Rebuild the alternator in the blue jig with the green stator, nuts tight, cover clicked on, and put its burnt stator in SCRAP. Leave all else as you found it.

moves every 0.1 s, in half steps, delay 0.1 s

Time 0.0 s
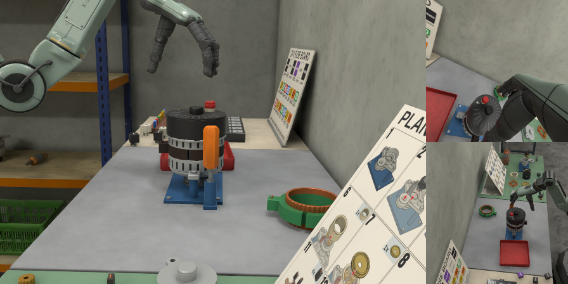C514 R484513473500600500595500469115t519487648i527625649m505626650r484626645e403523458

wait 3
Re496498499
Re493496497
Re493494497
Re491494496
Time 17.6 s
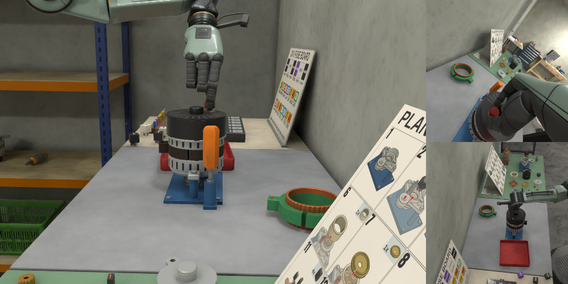C514 R499531473500600500497500400015t520532649i521580650m508553590r487548580e416475471

Rt500503500i500499500
Rt500506500i500495500
hold
Rt499500500i500495500
Rt500504499i500498499
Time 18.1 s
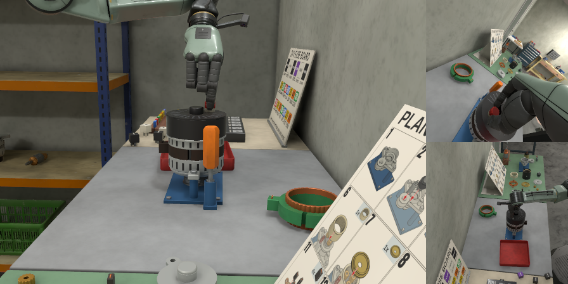C514 R499531473500600500498500400011t520535649i521576650m508553590r487548580e416475471

Rt501512497i502491497m500500497r500500498
Rt502522493i503483494m500499496r500500496
Rt502527491i503479492
Rm500500496r500500496
Ri504479492m500500496r500500497
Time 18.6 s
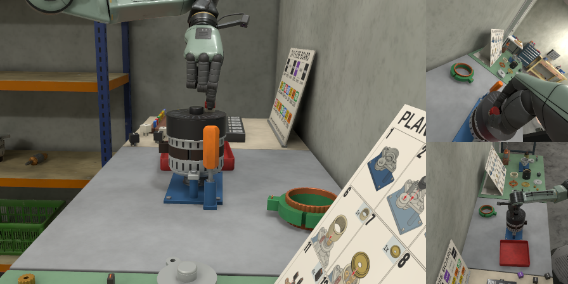C514 R499531473500600500498500400007t520537648i521573649m508552586r487548576e416475471

Rm500500496r500500497
Rm500500496r500501497
Rm500500496r500501497
R500498498500496500500
